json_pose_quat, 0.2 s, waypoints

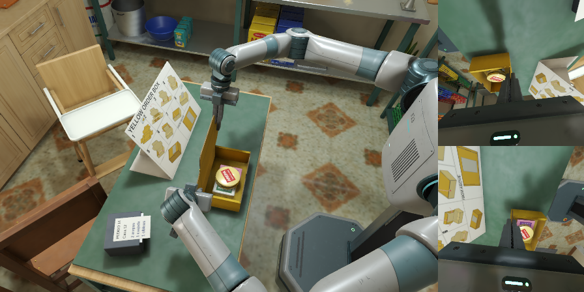R 694 -115 175, 0 20 -98, -100 3 0, 2. L 689 154 141, 2 -62 -78, 100 4 0, 2. Base. Camera 524 606 1004, 13 -60 -79, -97 -24 2
{"right": {"position": [0.694, -0.115, 0.175], "rotation": [0.072, -0.694, 0.713, 0.071], "gripper": 0.002}, "left": {"position": [0.689, 0.154, 0.141], "rotation": [0.236, 0.655, 0.681, -0.228], "gripper": 0.002}, "base": [0.000, 0.000, 0.000]}

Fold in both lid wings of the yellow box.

{"right": {"position": [0.692, -0.108, 0.175], "rotation": [0.096, -0.569, 0.815, 0.051], "gripper": 0.000}, "left": {"position": [0.688, 0.157, 0.141], "rotation": [0.280, 0.535, 0.777, -0.177], "gripper": 0.000}, "base": [0.000, 0.001, 0.000]}
